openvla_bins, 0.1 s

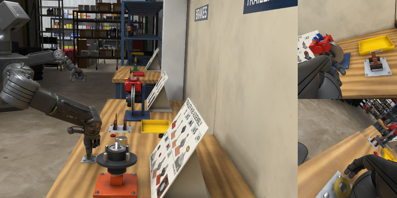R -246 225 1342, -3 98 21, -15 -22 96, 52, tips 13 7 105, 19 71 105, 5 72 105, -8 34 56, -18 33 50. L -433 -106 2020, 14 98 -10, -89 8 -45, 37, tips 12 -5 95, 13 -73 96, 5 -36 62, -9 -34 55, -18 -33 49. Base. Camera 1368, 2 -98 -21

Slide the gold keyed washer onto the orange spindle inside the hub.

128 128 128 128 128 128 165 128 128 128 128 128 128 128 128 128 128 128 128 128 128 128 128 128 128 128 128 128 118 128 128 128 128 128 128 128 128 128 128 128 128 128 128 128 128 128 128
